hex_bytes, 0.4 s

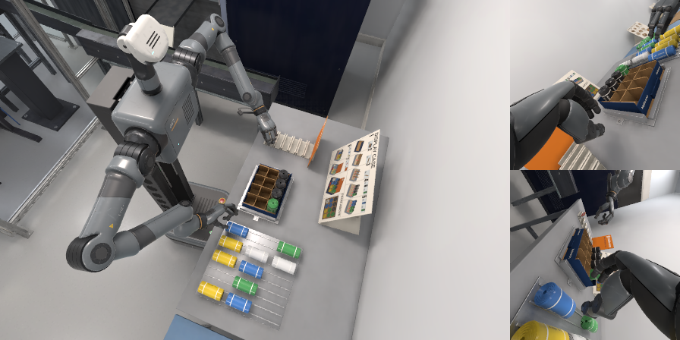R -87 1153 387, 63 76 -14, 48 -24 84, 51, tips 17 13 124, 27 80 125, 6 81 125, -13 40 66. L 87 1147 792, 22 91 -36, -46 42 78, 20, tips 17 -29 123, 25 -65 124, 6 -65 124, -13 -40 66. Base. Camera 1275, 2 88 48, 100 -2 0

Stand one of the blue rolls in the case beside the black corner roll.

8FC77B8DB8CE7D4510793800800800800800800800800800800800800800800800800800800CBB800800800800800800800800800800800800800800800
